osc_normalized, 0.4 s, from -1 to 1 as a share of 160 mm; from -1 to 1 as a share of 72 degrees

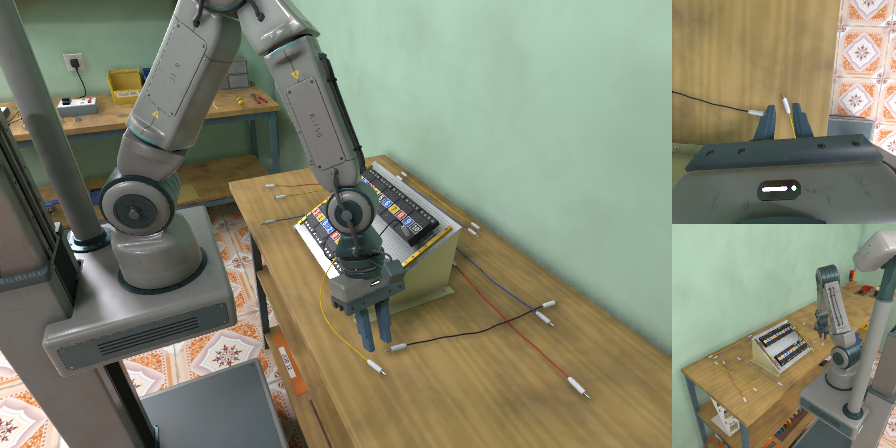R 363 -321 67, 5 -36 -93, -99 -14 0, 24. Base. Camera 124 -675 564, 35 76 -55, 91 -41 1

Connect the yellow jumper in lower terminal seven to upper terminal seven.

[-0.014, -0.024, -0.080, -0.006, 0.001, -0.015, 0.57, 0.000, 0.000, 0.000]
